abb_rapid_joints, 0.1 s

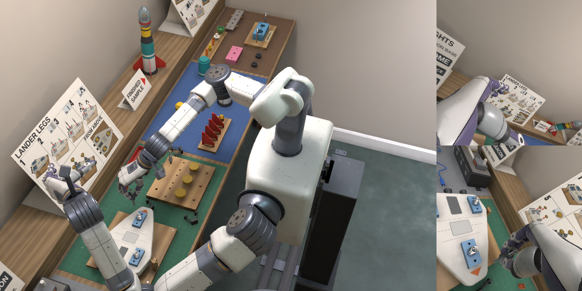R joints 76 30 -98 100 47 -48 48, 549 -7 975, 1 1 -100, 79 62 1, 3, tips 15 38 124, 24 55 126, 6 55 125, -10 43 56, -22 42 51. L joints 45 35 4 113 71 -86 86, 564 222 1358, 21 -94 -26, -93 -27 26, 96, tips 15 12 123, 21 -106 124, 4 -106 125, -13 -107 122, -28 -104 102. Torso joints 819. Camera -85 924 2364, 23 -65 -72, -94 -34 1
T_ROB_R: MoveAbsJ [75.9,29.9,-98.2,100.3,47.4,-48.2,47.9], vmax, fine, tool0;
T_ROB_R: g_MoveTo 2.7;
T_ROB_R: Set_thumb [15.4,37.6,124.2];
T_ROB_R: Set_index [24.5,55.3,125.6];
T_ROB_R: Set_middle [6.5,55.2,125.2];
T_ROB_R: Set_ring [-9.9,43.2,55.7];
T_ROB_R: Set_little [-21.7,41.7,51.3];
T_ROB_L: MoveAbsJ [44.9,35.4,4.3,112.8,70.6,-86.4,86.0], vmax, fine, tool0;
T_ROB_L: g_MoveTo 96.0;
T_ROB_L: Set_thumb [15.0,12.0,123.1];
T_ROB_L: Set_index [21.1,-105.6,124.2];
T_ROB_L: Set_middle [4.0,-106.2,125.3];
T_ROB_L: Set_ring [-12.6,-106.9,121.5];
T_ROB_L: Set_little [-28.2,-104.4,102.2];
Set_torso [819.4];

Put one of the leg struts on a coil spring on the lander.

T_ROB_R: MoveAbsJ [76.8,21.8,-97.1,95.2,49.5,-49.5,46.5], vmax, fine, tool0;
T_ROB_R: g_MoveTo 0.0;
T_ROB_R: Set_thumb [17.1,48.4,121.2];
T_ROB_R: Set_index [22.9,49.4,123.5];
T_ROB_R: Set_middle [6.0,49.4,122.5];
T_ROB_R: Set_ring [-10.1,43.5,55.5];
T_ROB_R: Set_little [-21.2,41.2,51.7];
T_ROB_L: MoveAbsJ [44.8,35.4,4.4,112.8,70.6,-86.3,85.9], vmax, fine, tool0;
